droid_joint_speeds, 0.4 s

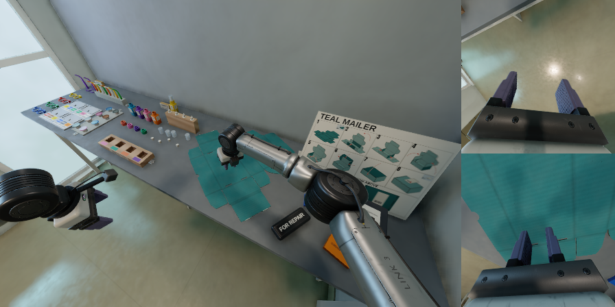R joints 83 5 -88 56 80 -80 28, 665 5 834, 13 6 -99, 40 -92 0, 27. L joints 111 79 -108 126 87 -78 -11, 422 369 922, 23 -7 -97, -83 -53 -16, 70. Torso joints 207. Head 0 47. Camera 240 0 1356, 68 0 -73, 0 -100 0

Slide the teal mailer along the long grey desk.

[-0.18, -0.18, 0.01, -0.54, -0.06, 0.25, -0.46, 0.99, -0.08, -0.17, -0.13, -0.10, -0.08, 0.43, -0.94, 0.26, -0.001, 0.00, 0.00]
